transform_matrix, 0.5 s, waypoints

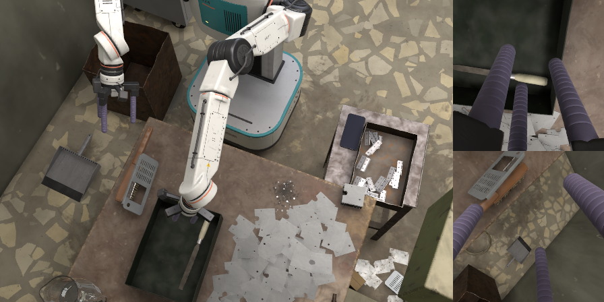R 671 -109 1026, 64 15 -75, 73 19 66, 108. L 814 193 877, 16 -25 -96, -92 -39 -6, 49. Camera 1058 568 2361, -31 -22 -93, -44 90 -7
right matrix: -0.241 0.728 0.642 0.671 0.970 0.190 0.149 -0.109 -0.014 0.659 -0.752 1.026; gripper: 0.108
left matrix: 0.359 -0.919 0.163 0.814 -0.887 -0.391 -0.246 0.193 0.289 -0.057 -0.956 0.877; gripper: 0.049

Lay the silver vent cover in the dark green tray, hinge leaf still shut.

right matrix: -0.193 0.742 0.642 0.612 0.981 0.160 0.110 -0.162 -0.021 0.651 -0.759 1.027; gripper: 0.115
left matrix: 0.150 -0.963 0.222 0.821 -0.875 -0.234 -0.425 0.146 0.461 -0.131 -0.878 0.882; gripper: 0.053
